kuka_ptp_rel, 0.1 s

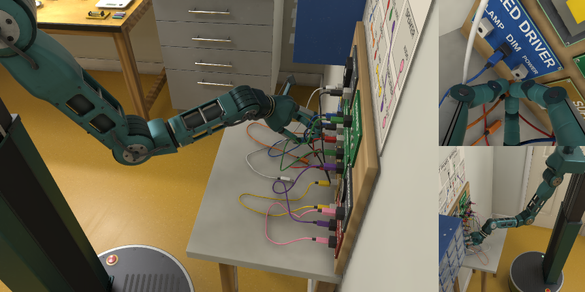R joints -22 17 84 22 -50 72, 640 197 79, 85 -8 -52, 7 -96 27, 4, tips 0 -13 153, 4 3 149, -12 7 152. Torso joints 703. Camera 447 -539 746, -6 72 -69, 100 3 -6

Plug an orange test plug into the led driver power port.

PTP_REL {A1 0.39, A2 0.06, A3 -0.46, A4 1.25, A5 0.44, A6 -1.49}
GRIP(0.0)
